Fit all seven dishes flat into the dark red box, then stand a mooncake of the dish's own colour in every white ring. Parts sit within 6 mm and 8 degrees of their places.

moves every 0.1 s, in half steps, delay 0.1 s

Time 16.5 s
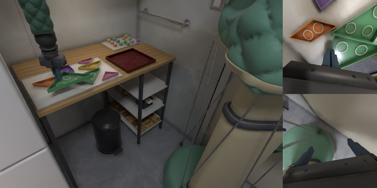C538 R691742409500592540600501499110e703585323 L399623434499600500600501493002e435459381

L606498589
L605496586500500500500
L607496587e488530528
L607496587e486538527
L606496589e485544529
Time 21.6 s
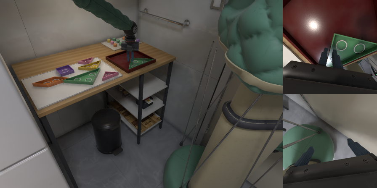C538 R691742409500592540600501499110e703585323 L486632509500600500600500496016e428503425

L445464439
L431486424
L423498414e503436432
L415498408
L417496409500502500500
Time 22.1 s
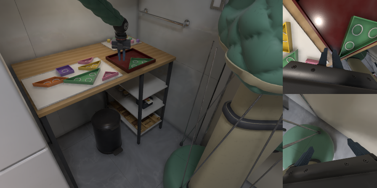C538 R691742409500592540600501499110e703585323 L471624492500600500600500495016e427486409

L416496406
L415498408
L420498412
L423498419
L436498432500502500500e512466472
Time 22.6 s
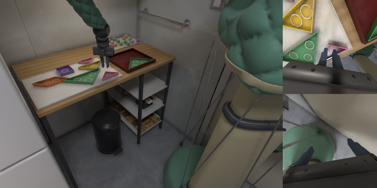C538 R691742409500592540600501499110e703585323 L449624468500600500600500494016e431468395

L450502447
L471506466
L486504485
hold
hold
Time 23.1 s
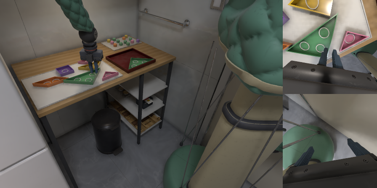C538 R691742409500592540600501499110e703585323 L438625456500600500600500493016e433462390

L503498502
hold
hold
L502500504
hold
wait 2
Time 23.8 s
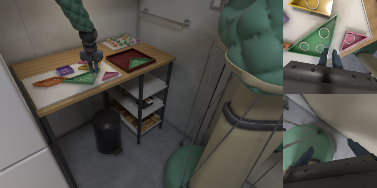C538 R691742409500592540600501499110e703585323 L438625456500600500600500493016e432463391

L501514503
L501532503
L501540503
L501534503
L503524502
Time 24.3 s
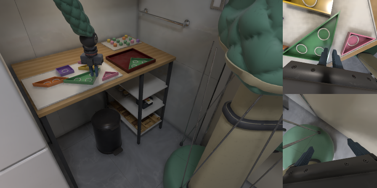C538 R691742409500592540600501499110e703585323 L437632456500600500600500493016e431467394

L503516502
L502506501
L502500501
hold
hold
L502498501499500502484
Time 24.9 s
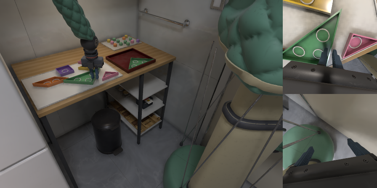C538 R691742409500592540600501499110e703585323 L437635456500600500600500493016e430470396

hold
hold
hold
L502484501
L502462501
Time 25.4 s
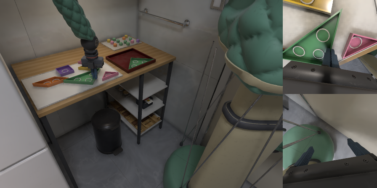C538 R691742409500592540600501499110e703585323 L437635456500600500600500493002e430470396

L507444509500494500500
L517438526500482500500e509478477
L528452547500468500500e503504488
L537476571500454500500
L545494588500442500500
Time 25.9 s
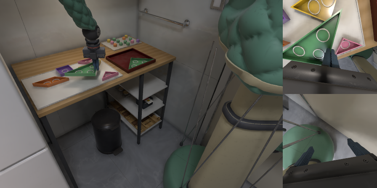C538 R691742409500592540600501499110e703585323 L441623463500600500600500510002e432465391

L552500601500434500500
L553498602499434502500
L557498604500432500500
L556496601502432501500
L555496603502430501500
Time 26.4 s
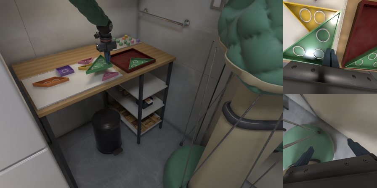C538 R691742409500592540600501499110e703585323 L454623488501600499577500564002e428479402

L554496600499430502500
L556498601500432500500
L554498597502434501500
L547500589502440501500
L537508566500454500500
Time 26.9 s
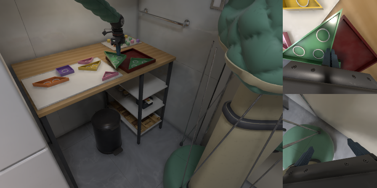C538 R691742409500592540600501499110e703585323 L468623515500600500526500597002e427495418

L526524546500468500500
L517526526500480500500
L508512510
hold
hold
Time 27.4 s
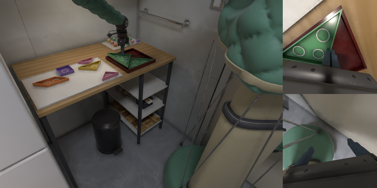C538 R691742409500592540600501499110e703585323 L472628524501600500505500600002e428505428

L502496497
hold
hold
L500496496
hold
hold
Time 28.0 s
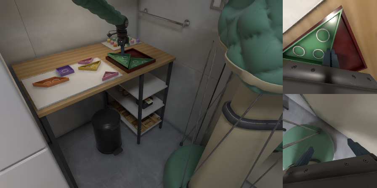C538 R691742409500592540600501499110e703585323 L472628523501600500505500600002e428505428

hold
L504500498499498502500
L504506498
L503514499
L501516498
L502518497
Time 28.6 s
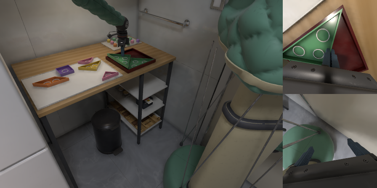C538 R691742409500592540600501499110e703585323 L472630523500600500504500600002e428506429

L502516497
L502512497
L500508496
hold
hold
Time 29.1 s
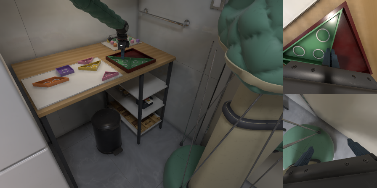C538 R691742409500592540600501499110e703585323 L472635523500600500504500600002e429508430

hold
L501496498500500500514
hold
hold
hold
L504484498
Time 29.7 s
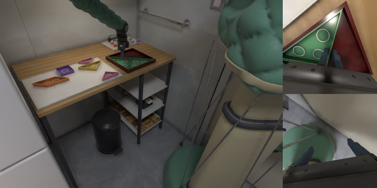C538 R691742409500592540600501499110e703585323 L472635523500600500504500600016e429508430

L504462498500502500500
L500446493500510500500
L497442486500524500500
L494454475500540500500
L492476467500556500500
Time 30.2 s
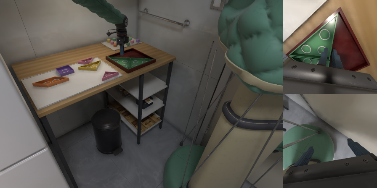C538 R691742409500592540600501499110e703585323 L472625521500600500516500599016e428503426

L491492460500566500500
L490498459500572500500
L489498456500576500500
L489498456500576500500
L487498455500576500500
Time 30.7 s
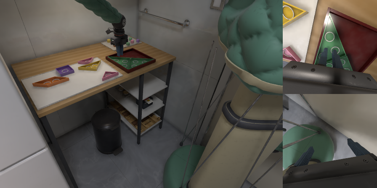C538 R691742409500592540600501499110e703585323 L469624510500600500571500571016e427496419

L488496458500574500500
L489496456500576500500e499478471
L488496458500576500500e500478469
L490498459500574500500e500480469
L489498456500576500500
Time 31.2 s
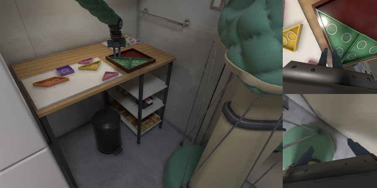C538 R691742409500592540600501499110e703585323 L465624499500600500600500509016e427489411

L490498459500574500500
L486498457499576502500
L488496458499576502500
L488498458500576500500
L490496459500576500500
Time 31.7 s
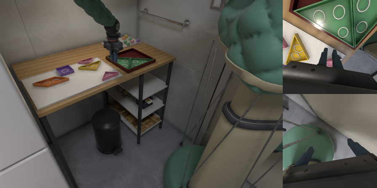C538 R691742409500592540600501499110e703585323 L461624488499600500583501445016e428483405

L491498457500576500500
L488498458500576500500
L488498458500576500500
L489496461500570500500
L490498466500564500500e505480484
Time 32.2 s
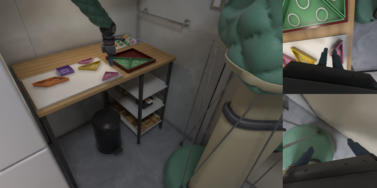C538 R691742409500592540600501499110e703585323 L458624477500600501529501404016e429475400

L493500473499552502500
L497504482499536502500
L500506488500522500500
hold
hold
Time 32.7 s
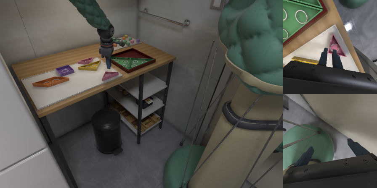C538 R691742409500592540600501499110e703585323 L456625471500600501494501400016e430471398

hold
hold
hold
L502498504
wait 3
L502516501
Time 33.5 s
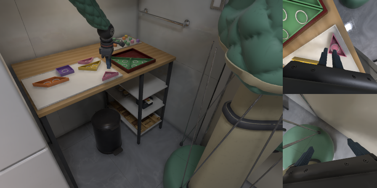C538 R691742409500592540600501499110e703585323 L456625472500600501494501400016e430471398

L502534501
L503540502
L502534501
L502526501
L500516500
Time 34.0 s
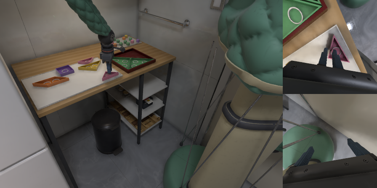C538 R691742409500592540600501499110e703585323 L457633472500600501494501400016e428477402

hold
L504500500
hold
hold
L502498501498500499484
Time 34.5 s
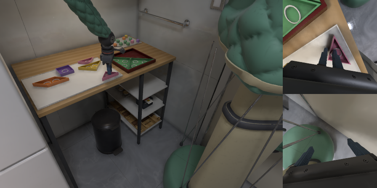C538 R691742409500592540600501499110e703585323 L457635472500600501494501400016e428478404

hold
hold
hold
L502494501
L502474501
L503452502499498502500
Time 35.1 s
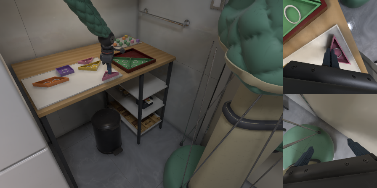C538 R691742409500592540600501499110e703585323 L457635472501600500494500400002e428478404

L517440515499488502500
L533442534500472500500
L556462562500454500500
L572486582500438500500
L586498598500426500500
